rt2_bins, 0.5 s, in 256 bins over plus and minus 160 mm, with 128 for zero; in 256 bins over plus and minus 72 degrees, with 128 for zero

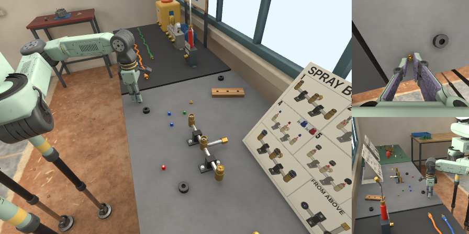R 524 234 831, -1 0 -100, -26 -97 0, 14. Base. Camera 575 -465 1313, 12 73 -68, 97 -23 -8

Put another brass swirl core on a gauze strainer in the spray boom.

0 128 128 124 128 128 128 255 128 128 128
